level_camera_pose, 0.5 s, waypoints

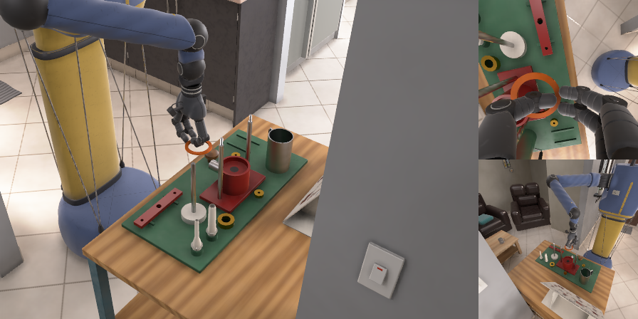R -103 998 1317, -1 100 0, -64 0 77, 2, tips 0 -14 159, 15 10 160, -15 10 160. Base. Camera 2030, 3 63 78, 100 -5 0
R474750579499600500436500577002t500500500i500500500m500500500 B500500500

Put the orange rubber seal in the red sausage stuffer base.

R502751577500600500462500592000t500503498i500497499m500497499 B500500501
